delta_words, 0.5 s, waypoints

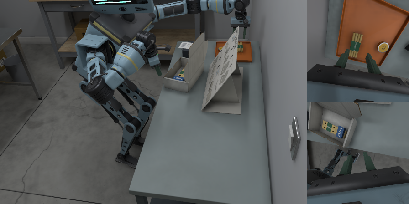R -61 849 1305, 20 96 20, 15 17 -97, 33. L 437 941 1752, -2 100 -1, -99 -2 12, 50. Base. Camera 1832, -6 62 78, 99 10 0

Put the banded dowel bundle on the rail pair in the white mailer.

R right 0 L right 9 down 73 cw 1 tipright 1 B500500500
